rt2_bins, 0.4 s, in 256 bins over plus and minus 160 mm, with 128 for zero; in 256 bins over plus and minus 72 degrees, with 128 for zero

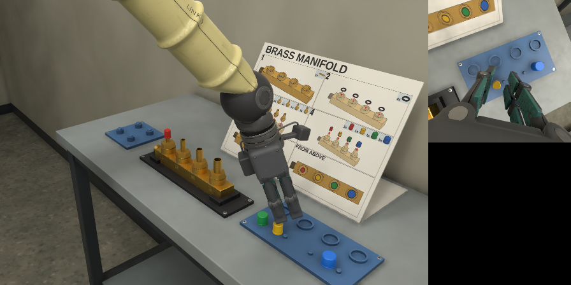R 674 -595 70, 27 -22 -94, -66 -75 -1, 29. Camera 126 -1006 537, 60 66 -45, 74 -67 0

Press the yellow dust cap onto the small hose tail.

0 128 128 125 128 128 127 189
